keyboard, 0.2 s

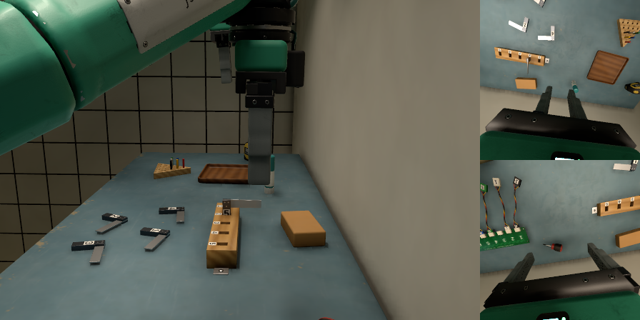R 20 102 439, 0 100 0, 2 0 100, 110. L -28 34 907, 8 100 0, 2 -1 100, 32. Camera 1124, 0 23 97, 100 -1 0

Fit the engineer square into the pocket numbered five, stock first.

L> d1 f27 s33 l3
